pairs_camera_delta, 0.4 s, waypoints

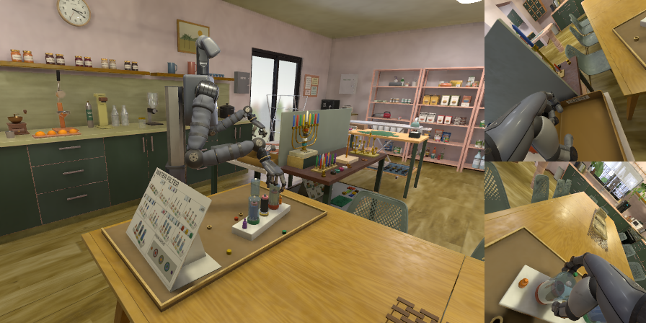R 157 126 1241, -4 96 26, 73 21 -65, 58, tips 15 10 124, 24 83 126, 6 83 126, -10 41 65, -21 39 59. L 125 -176 1931, -3 96 26, -92 -13 36, 28, tips 16 -17 107, 16 -77 108, 6 -44 74, -10 -41 66, -21 -39 59. Base. Camera 1361, 3 -96 -27

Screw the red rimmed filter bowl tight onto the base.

R: position x=+1 y=+1 z=+1 rotation rx=+2.1 ry=-44.8 rz=-12.5 grip=-1 thumb thumb_x=+0 thumb_y=+1 thumb_z=+0 index index_x=+1 index_y=+0 index_z=+0 middle middle_x=+0 middle_y=+0 middle_z=+0 ring ring_x=+0 ring_y=-1 ring_z=+1 little little_x=+0 little_y=+0 little_z=+1 | L: position x=+1 y=+1 z=+0 rotation rx=+0.0 ry=+0.0 rz=-0.1 grip=-1 thumb thumb_x=+0 thumb_y=-1 thumb_z=+0 index index_x=+0 index_y=+1 index_z=+0 middle middle_x=+0 middle_y=+0 middle_z=+0 ring ring_x=+0 ring_y=+0 ring_z=-1 little little_x=+0 little_y=+0 little_z=+0 | base forward=+0 left=+0 turn_left=+0.0
